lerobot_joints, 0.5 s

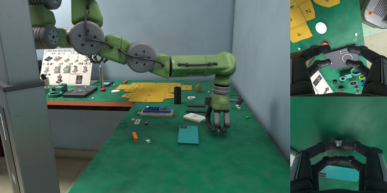R joints 29 -5 61 32 144 113 -120, 458 -399 12, -7 5 -100, -58 -81 0, 9, tips 18 -12 131, 18 13 131, -18 6 130, -18 -7 130. L joints 33 -11 86 38 60 -147 47, 449 431 200, 0 0 -100, -94 -35 0, 34, tips 18 25 130, 18 -25 131, -18 -25 130, -18 25 131. Torso joints 707. Base. Camera -290 -892 398, 61 74 -27, 77 -64 -3
{"right_j1.pos": 28.7, "right_j2.pos": -5.3, "right_j3.pos": 60.9, "right_j4.pos": 32.2, "right_j5.pos": 143.6, "right_j6.pos": 113.2, "right_j7.pos": -120.5, "right_grip.pos": 7, "right_thumb_x.pos": 18.3, "right_thumb_y.pos": -11.7, "right_thumb_z.pos": 130.8, "right_index_x.pos": 18.4, "right_index_y.pos": 13.0, "right_index_z.pos": 130.8, "right_middle_x.pos": -18.4, "right_middle_y.pos": 5.5, "right_middle_z.pos": 129.8, "right_ring_x.pos": -18.4, "right_ring_y.pos": -6.7, "right_ring_z.pos": 129.8, "left_j1.pos": 32.6, "left_j2.pos": -11.3, "left_j3.pos": 86.0, "left_j4.pos": 37.8, "left_j5.pos": 59.8, "left_j6.pos": -147.2, "left_j7.pos": 47.2, "left_grip.pos": 27, "left_thumb_x.pos": 18.4, "left_thumb_y.pos": 25.3, "left_thumb_z.pos": 130.5, "left_index_x.pos": 18.4, "left_index_y.pos": -24.9, "left_index_z.pos": 130.9, "left_middle_x.pos": -18.4, "left_middle_y.pos": -25.0, "left_middle_z.pos": 130.4, "left_ring_x.pos": -18.4, "left_ring_y.pos": 24.8, "left_ring_z.pos": 130.6, "t1.pos": 707.1, "forward.pos": 0.0, "left.pos": 0.0, "turn_left.pos": 0.0}

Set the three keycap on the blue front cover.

{"right_j1.pos": 22.5, "right_j2.pos": -7.7, "right_j3.pos": 66.3, "right_j4.pos": 39.4, "right_j5.pos": 138.8, "right_j6.pos": 126.7, "right_j7.pos": -89.2, "right_grip.pos": 0, "right_thumb_x.pos": 18.3, "right_thumb_y.pos": -8.0, "right_thumb_z.pos": 128.8, "right_index_x.pos": 18.4, "right_index_y.pos": 7.3, "right_index_z.pos": 128.2, "right_middle_x.pos": -18.4, "right_middle_y.pos": 2.0, "right_middle_z.pos": 127.8, "right_ring_x.pos": -18.4, "right_ring_y.pos": -3.1, "right_ring_z.pos": 127.9, "left_j1.pos": 32.6, "left_j2.pos": -11.3, "left_j3.pos": 86.0, "left_j4.pos": 37.7, "left_j5.pos": 59.7, "left_j6.pos": -147.2, "left_j7.pos": 47.2, "left_grip.pos": 27, "left_thumb_x.pos": 18.4, "left_thumb_y.pos": 25.4, "left_thumb_z.pos": 130.5, "left_index_x.pos": 18.4, "left_index_y.pos": -24.9, "left_index_z.pos": 131.0, "left_middle_x.pos": -18.4, "left_middle_y.pos": -25.1, "left_middle_z.pos": 130.4, "left_ring_x.pos": -18.4, "left_ring_y.pos": 24.8, "left_ring_z.pos": 130.5, "t1.pos": 707.1, "forward.pos": 0.1, "left.pos": 0.1, "turn_left.pos": 0.0}
